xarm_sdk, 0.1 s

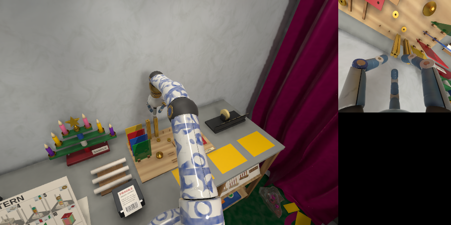R 721 -150 224, 20 0 -98, -1 100 0, 36, tips 0 -26 146, 22 13 146, -23 13 147. Base. Camera 16 113 858, 68 -34 -65, -45 -89 0
arm.set_servo_cartesian([720.5, -149.7, 224.1, -180.0, 11.4, -179.4])
arm.set_gripper_position(216)
arm.move_thumb(0.0, -26.1, 146.3)
arm.move_index(22.5, 12.8, 146.4)
arm.move_middle(-22.7, 13.0, 146.5)
base.move(0.0, 0.0, 0.0)

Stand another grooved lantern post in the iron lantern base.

arm.set_servo_cartesian([728.9, -149.3, 215.0, -179.9, 11.6, -179.2])
arm.set_gripper_position(214)
arm.move_index(22.6, 12.8, 146.3)
arm.move_middle(-22.8, 13.0, 146.5)
base.move(0.0, -0.1, 0.0)
